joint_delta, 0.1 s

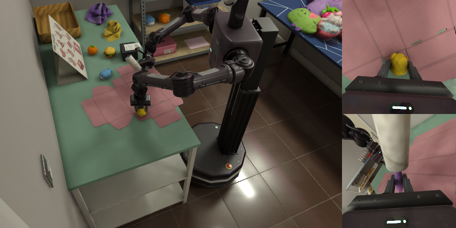R joints 36 64 -59 97 -26 31 -96, 511 -145 897, 28 89 -35, 67 -44 -59, 20. L joints 93 21 -118 78 -55 15 -125, 539 70 827, -3 -19 -98, -100 9 1, 47. Torso joints 721. Base. Camera 564 1160 2015, -12 -65 -75, -99 14 4

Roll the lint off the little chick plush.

R500500500500500501500480 L493499497499508490500540 B500500500
